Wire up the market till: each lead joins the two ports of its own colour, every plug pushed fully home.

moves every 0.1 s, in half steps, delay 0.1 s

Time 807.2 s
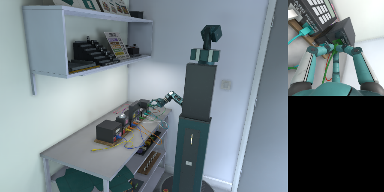C518 R522682751417539541518450584010t500485652i508504649m486508651e610656689

R490502500498500500500m518488489
R490500502492500502500i489493493m518488488
R492498506488500504500i489493493m518488488
R492500506i489493493m518488488
R492502504i489493493m518488488
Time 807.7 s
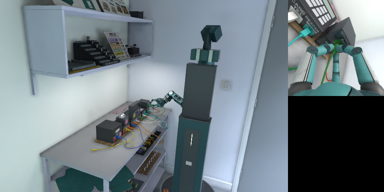C518 R522682751417540539518454587010t500485652i508504649m486508651e609656689

R492502504502500500500i489493493m518488488
Ri489493493m518487488
Ri489493493m518487488
Ri489493493m518487488
Rt500518490i486491490m521485485
R488502506t500524485i478487483m529481477
R486502508t500525484i477486482m530481476
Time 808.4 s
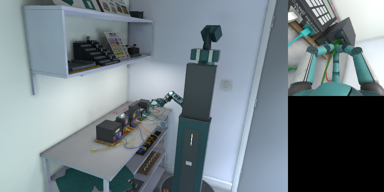C518 R522682751417539539518453587009t500485651i508504649m486508651e609656689

Rm530481476
Rm530481476
Ri478486483m530481476
Rm530480476
Ri478487483m530480476
R484504508m530480476
R482504510m530480476
Rm530480476
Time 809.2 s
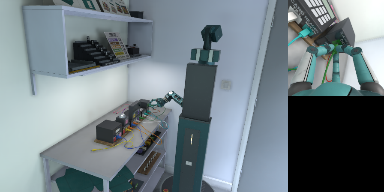C518 R522681752417539539518453586008t500486651i507504648m487508651e609655690

Ri479487484m530480476
Ri479487484m530480476
Ri480487484m530480475
Rm530480475
R482506510m530480475
R480506510i480488485m530480476
Rt500524485i477487481m530483477
R482506510
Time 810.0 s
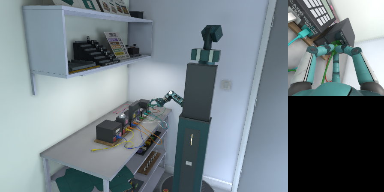C518 R521681752416539539518453586007t500486651i506503648m487508651e608655691

hold
hold
hold
R482508510t500528481i475485477m534480471
R480508512t500534475i469482468m540477461
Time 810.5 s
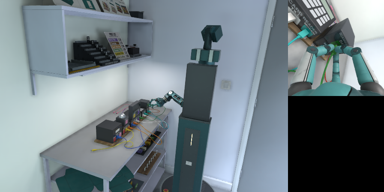C518 R521681752416539539518453586006t500486651i504503647m487508651e608655691

R480508512500502498500t500535474i469482467m541476459
Rt500535473i472484470m541476458
Ri473484470
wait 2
R484510510
R482508510
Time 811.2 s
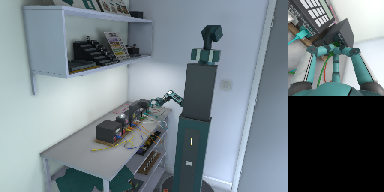C518 R520681752417539539519453586003t500486651i500500644m487508650e608655691

hold
hold
R480508512
R480508514
Rt500535474i475485473m541476459
R482510512
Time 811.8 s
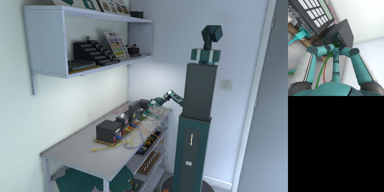C518 R519680753417539539518453586004t500486650i498499642m487508650e607655692

hold
hold
R484510510500502502500t500532477i478487478m539478464
R484508510502502502500t500531479i480489481m537479467
R486506508502500504500t500529480i482489482m536479469
R486504506502500504500t500528482i483490484m535480471
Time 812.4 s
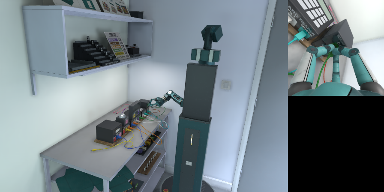C518 R519680753416538539519453586005t500486651i497499642m487508650e607655692

Ri484491485m534480472
Rt500527483i485491486m533481473
Ri485491487
Rt500526483m533481474
Rt500525485i487493489m531482476
R488504506504500504500t500523487i489494492m529483479
R488504506504500508500t500521488i491495493m527484481
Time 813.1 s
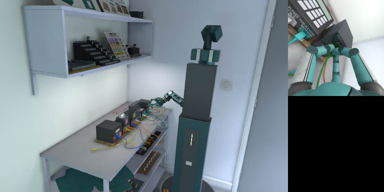C518 R519680753416536539520453586005t500486651i497498642m487508651e608655691

R490504506504502508500t500520489i492496495m525485483
R490502504504502508500t500519489i493496495m525486483
Rt500519490i494496496m524486484
R490502506502500502500t500518490m523486485
Ri495497496
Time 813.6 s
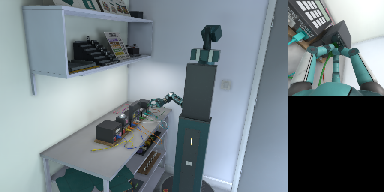C518 R520680753414530540523452585005t500485651i497499643m486508651e609656689

Rm523487485
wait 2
R488500506t500517491i496497497m522487486
R488498506
hold
Rm522487486
Rm522487486
Rm522487486
Rm522487486
R488496506m522487486
hold
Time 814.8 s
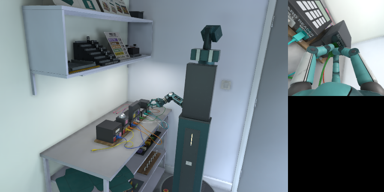C518 R519680753414531540523452585005t500485651i497499642m486508651e609656689

hold
R490498504504500506500
R492500504504500510500t500515492i499499500m519488488
R492502504504500510500t500514493i501500501m517489490
R494504504504500508500t500513494i502501502m516490491
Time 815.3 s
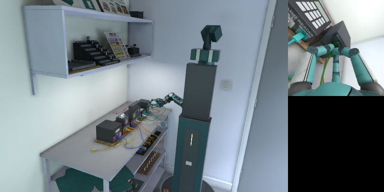C518 R520680753413528541524452584005t500485651i498499643m486508651e610656689

R494502504504502506500t500512495i502501502m514491492
Rt500511495i502501502m514491493
Rm513491493
R492500504500500500500m513492493
Ri501501500m513492493
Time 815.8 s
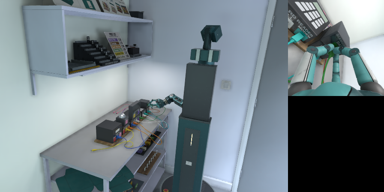C518 R520680752412524541526451583004t500485652i500500645m486508651e611656688

R498502502t500510495m512492493
hold
hold
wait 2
R500500500
hold
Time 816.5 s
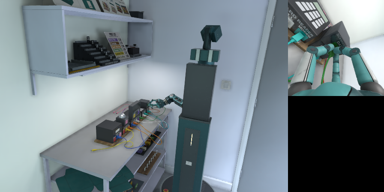C518 R520680752412523541526451583004t500485652i501500645m486508651e611656688

Rm512491493
hold
hold
Rt500506497m507495496
Rt500501500m501499500
Rt500499500i501500500m499500500
Rt500499500i502501500m499501500
R498502502t500498499i503501500m499501499
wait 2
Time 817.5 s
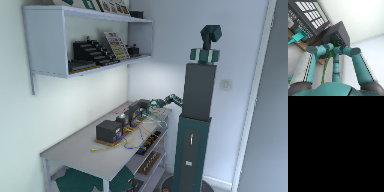C518 R520680753412523542526451583009t500482652i502501645m484509652e611656688

hold
R500500500502500502500
R496500500504500510500m501500500
R496502500506500514500
R500502500506500512500t500501500
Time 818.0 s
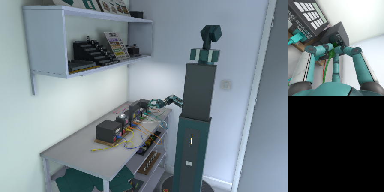C518 R519680753411518542529451582011t500482651i503502645m484509651e611656688

R504502500504500508500m502499500
R504500498
hold
R504504498m501500500
hold
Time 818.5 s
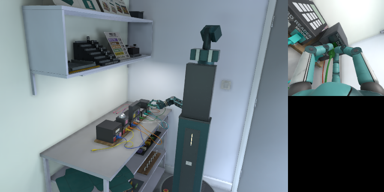C518 R520680753410513543531450581010t500482651i503502645m484509652e612657687

R502502498
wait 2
Rt500498501i502501501m499500500
Rt500494501i511506504m496503500
Rt500494501i514508506m494503501
Ri513507505
